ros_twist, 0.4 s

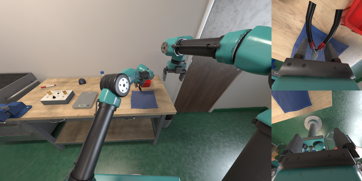R 553 -215 1214, 0 0 -100, 0 -100 0, 94. L 786 -6 987, 21 14 -97, 38 -92 -5, 52. Camera 55 2 1512, 78 2 -63, 3 -100 0

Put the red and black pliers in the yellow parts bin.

right_twist: {linear: {x: 0.000, y: 0.000, z: 0.000}, angular: {x: 0.00, y: 0.00, z: 0.00}}
right_gripper: {position: 0.094}
left_twist: {linear: {x: 0.105, y: 0.218, z: 0.048}, angular: {x: 0.15, y: -0.33, z: 0.47}}
left_gripper: {position: 0.042}
